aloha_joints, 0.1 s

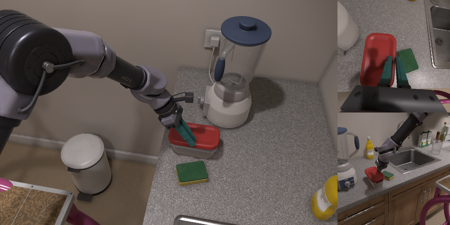R joints -64 44 -1 96 -68 50 -87, 637 423 97, 58 -11 -81, -5 -99 10, 11. Camera 647 -108 830, -11 65 -75, 98 17 1
[-1.119, 0.769, -0.022, 1.677, -1.184, 0.880, -1.511, 0.14]

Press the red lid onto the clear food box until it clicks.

[-1.113, 0.773, -0.022, 1.675, -1.184, 0.873, -1.511, 0.00]
